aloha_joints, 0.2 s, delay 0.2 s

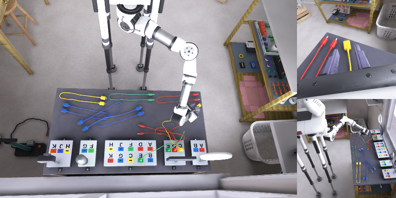R joints -59 93 127 80 -66 -103 33, 639 404 822, -47 71 -53, 84 55 -1, 37. Torso joints 667. Base. Camera 1049 -52 1980, -38 13 -92, 8 99 10
[-1.038, 1.618, 2.208, 1.397, -1.156, -1.794, 0.580, 0.33, 0.667, 0.000, 0.000, 0.000]

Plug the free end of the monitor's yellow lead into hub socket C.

[-1.080, 1.597, 2.235, 1.379, -1.116, -1.745, 0.601, 0.29, 0.667, 0.000, 0.000, 0.000]
